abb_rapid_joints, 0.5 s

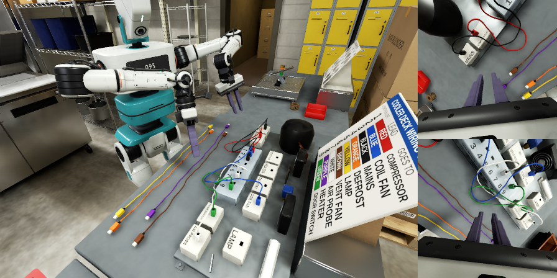R joints 105 20 -104 99 83 -83 21, 509 -77 150, 32 -12 -94, 80 -50 33, 23. L joints 117 58 -115 127 83 -91 42, 404 306 153, 19 28 -94, -39 -86 -33, 23. Torso joints 388. Base. Camera 971 -449 599, -60 58 -55, 71 71 -3
T_ROB_R: MoveAbsJ [104.7,20.1,-103.7,99.4,82.5,-82.7,21.2], vmax, fine, tool0;
T_ROB_R: g_MoveTo 22.7;
T_ROB_L: MoveAbsJ [116.7,58.3,-115.1,127.4,83.2,-90.5,41.7], vmax, fine, tool0;
T_ROB_L: g_MoveTo 22.7;
Set_torso [388.1];
Set_base [0.0,0.0,0.0];

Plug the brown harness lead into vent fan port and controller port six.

T_ROB_R: MoveAbsJ [105.2,24.7,-109.5,97.8,83.3,-89.0,-2.7], vmax, fine, tool0;
T_ROB_R: g_MoveTo 23.3;
T_ROB_L: MoveAbsJ [111.6,40.6,-114.2,119.5,94.1,-96.1,34.2], vmax, fine, tool0;
